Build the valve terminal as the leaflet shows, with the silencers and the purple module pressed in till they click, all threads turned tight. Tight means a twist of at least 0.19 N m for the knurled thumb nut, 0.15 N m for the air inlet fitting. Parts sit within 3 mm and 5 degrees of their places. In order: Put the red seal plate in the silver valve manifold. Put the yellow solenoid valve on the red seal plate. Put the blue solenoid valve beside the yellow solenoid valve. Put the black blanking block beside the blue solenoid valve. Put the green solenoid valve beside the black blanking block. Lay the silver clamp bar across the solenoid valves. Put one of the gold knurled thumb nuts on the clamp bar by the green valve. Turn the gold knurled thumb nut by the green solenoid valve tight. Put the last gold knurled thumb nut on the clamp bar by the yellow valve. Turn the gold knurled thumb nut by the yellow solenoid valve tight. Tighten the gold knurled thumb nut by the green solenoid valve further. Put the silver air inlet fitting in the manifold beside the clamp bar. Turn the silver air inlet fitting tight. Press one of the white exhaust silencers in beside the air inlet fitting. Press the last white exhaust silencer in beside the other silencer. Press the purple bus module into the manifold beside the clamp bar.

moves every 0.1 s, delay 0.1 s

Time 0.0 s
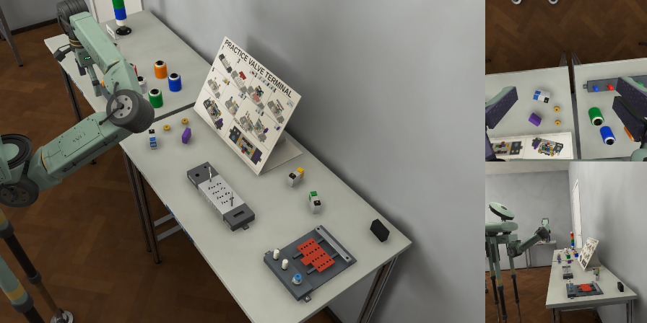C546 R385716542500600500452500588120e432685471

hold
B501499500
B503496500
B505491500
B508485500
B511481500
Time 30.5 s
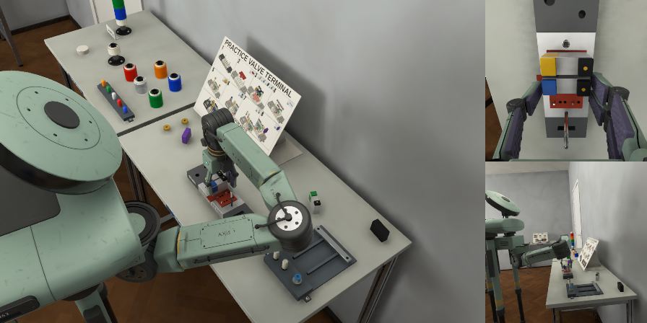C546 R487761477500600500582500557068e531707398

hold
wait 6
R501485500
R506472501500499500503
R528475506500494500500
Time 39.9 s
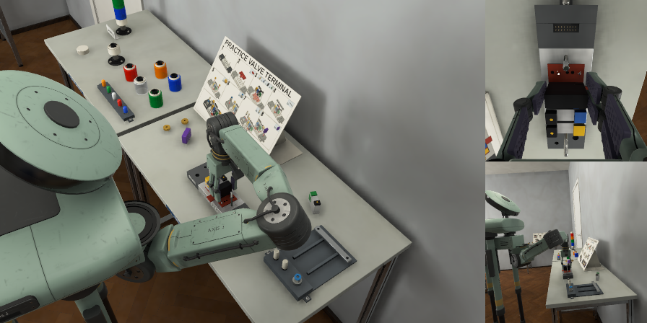C546 R490760472500600500418500443053e525690389

hold
R500501500
hold
R500501500500500500515
hold
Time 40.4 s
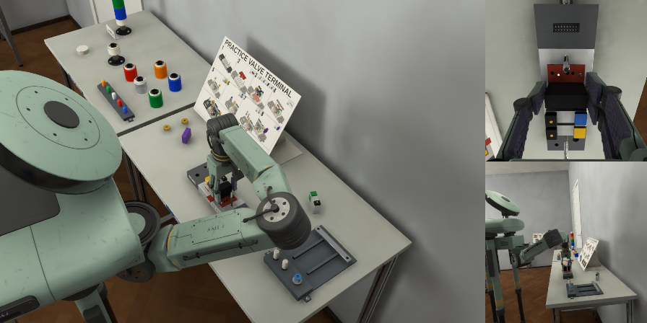C546 R490761472500600500418500443053e525690389

hold
hold
hold
hold
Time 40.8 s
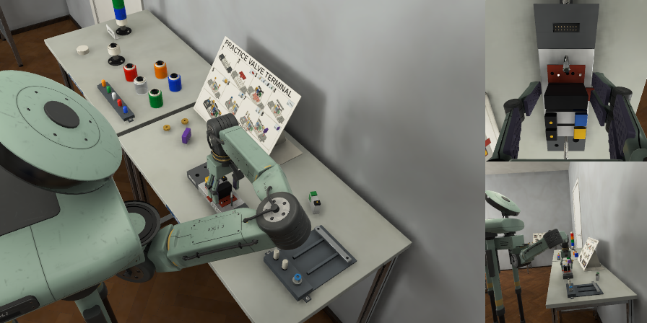C546 R490761472500600500418500443068e525690389

R500486500
R503472500500499500503e499498496
R518463500500494500500e501503491
R535462499500488500500e501505487
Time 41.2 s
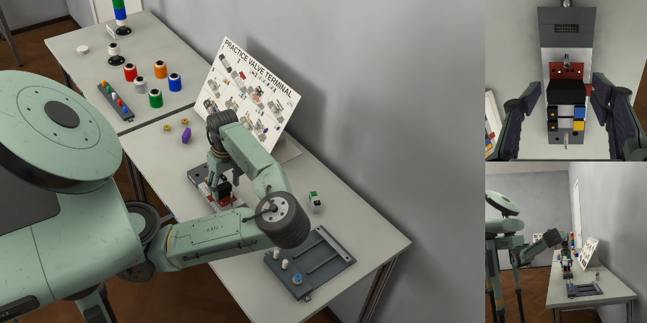C546 R491756472500600500418500442070e524689388

R549472498500480500500e503511487
R557483498500473500500
R560494498499468500500
R561498498499465499500
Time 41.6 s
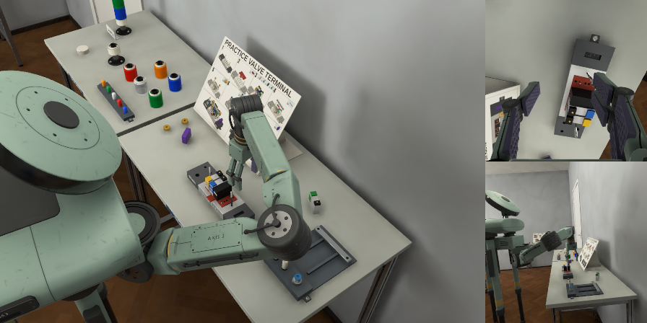C546 R508743472499600501436500423071e526693383

R561502498500464499500
R562504497500465499500
R560510498500468499500e503509502
R559515498500471499500e502505503
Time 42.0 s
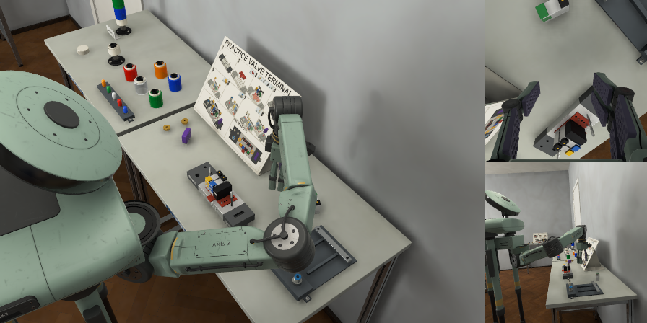C546 R533743471499600500481500402071e528702382

R550524498500478499500
R538530498500485499500
R522531499500492499500
R510525499
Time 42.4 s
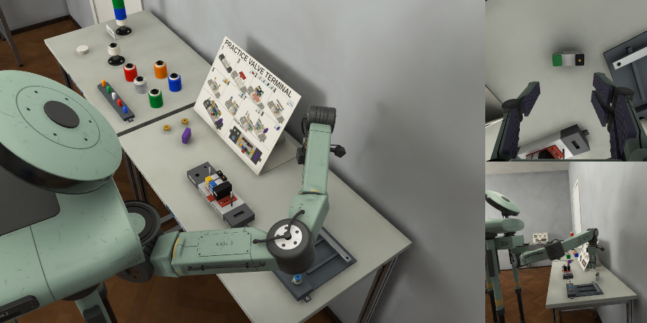C546 R554752470499600500514500401071e530706384

R503515500
hold
hold
hold
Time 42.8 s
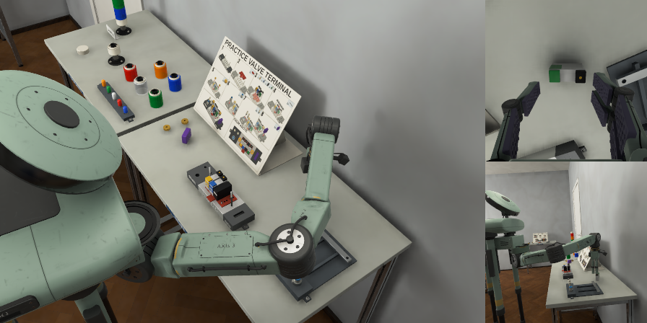C546 R556759470499600500516500401071e531710384

R500508499
R500515498500501500500
R500519498
R500518500500501499489
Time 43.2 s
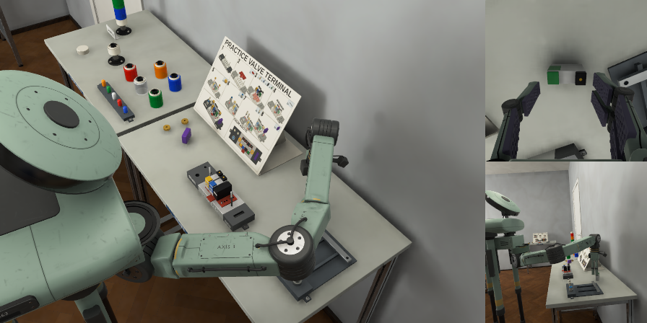C546 R556762469499600500516500401071e531711383

R500515500
R500510500500500500500
R500504500
hold
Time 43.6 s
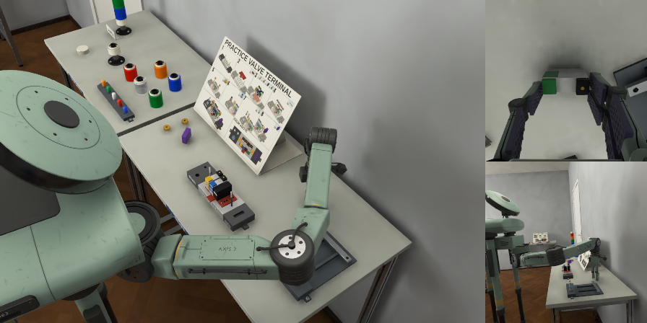C546 R556768469500600500515500401060e531714383

hold
R500500500500500500482
hold
hold
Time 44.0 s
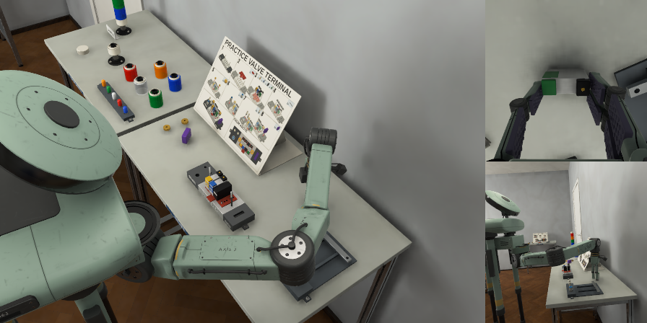C546 R556768469500600500515500401057e531714383

hold
hold
hold
hold
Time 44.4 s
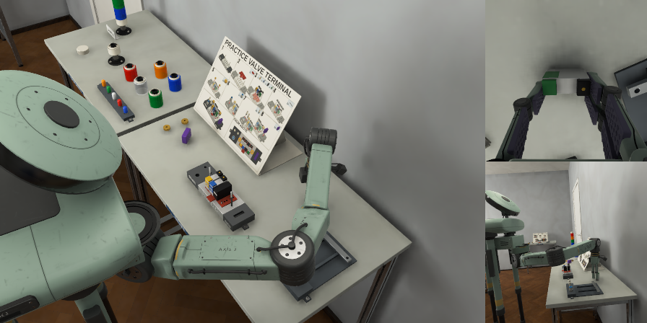C546 R556768469500600500515500401053e531714383

hold
R500485501500499500500
R497468502500498500500
R488451506500493500500
R477445509500485500500
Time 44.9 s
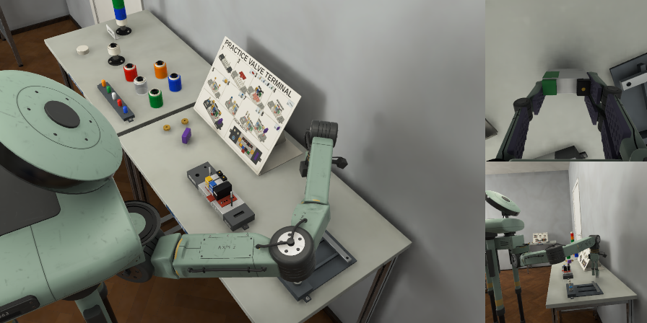C546 R555760470500600500517500402053e531711383

R465452513500473500500
R456462514500463500500
R452476512500455500500e497487510
R451484509500450501500e496487506
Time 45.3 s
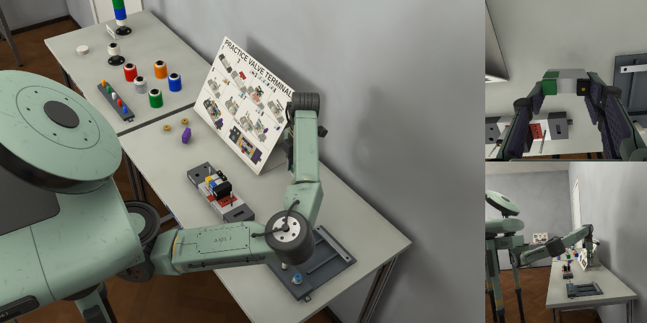C546 R540741475501600500557500418053e529702387

R452491504499449501500e499496505
R451495500499448501500e502505504
R451499494500447501500e499497498
R451502490500447501500e499497495
